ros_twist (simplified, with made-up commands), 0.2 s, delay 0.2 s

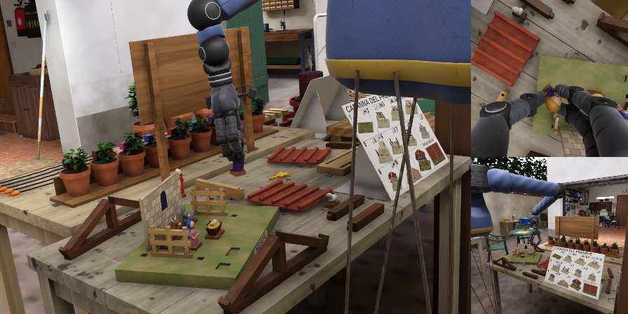R 662 -80 198, -12 -6 -99, -55 83 1, 11, tips 0 -17 176, 15 17 178, -15 15 177. Base. Camera -355 817 554, 73 -64 -26, -67 -73 -9

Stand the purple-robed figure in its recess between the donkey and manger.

twist: {linear: {x: 0.005, y: 0.174, z: -0.076}, angular: {x: -0.04, y: 0.13, z: 0.94}}
gripper: {position: 0.000}
thumb: {thumb_x: 0.000, thumb_y: 0.000, thumb_z: 0.000}
index: {index_x: 0.000, index_y: 0.000, index_z: 0.000}
middle: {middle_x: 0.000, middle_y: 0.000, middle_z: 0.000}
cmd_vel: {linear: {x: 0.000, y: 0.000}, angular: {z: 0.00}}
